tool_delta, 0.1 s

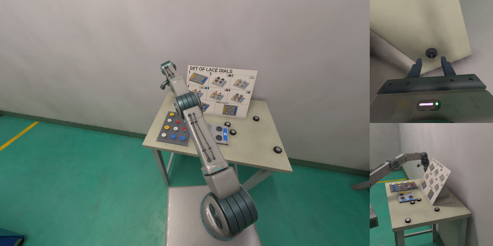R -51 535 788, 23 94 25, -76 1 65, 50. Base. Camera 582, 0 74 67, 100 0 0

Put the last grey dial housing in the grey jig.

R498503507499499501500 B500500500
